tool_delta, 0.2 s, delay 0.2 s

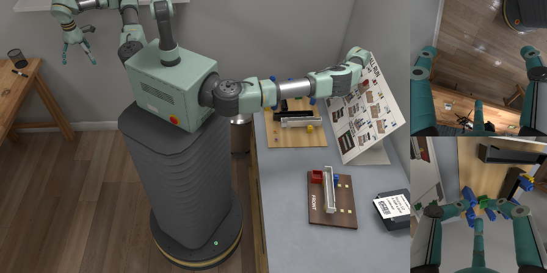R 456 1041 1117, -37 89 25, -81 -44 39, 35, tips 0 -26 146, 22 13 147, -22 13 146. L -641 891 1269, 0 100 0, 81 0 -58, 142, tips 0 82 147, 71 -41 147, -71 -41 147. Base. Camera 1170, -5 77 64, 100 7 0

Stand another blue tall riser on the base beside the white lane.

R475504519500498518500t500500500i500500500m499500500 L500500500500500500500
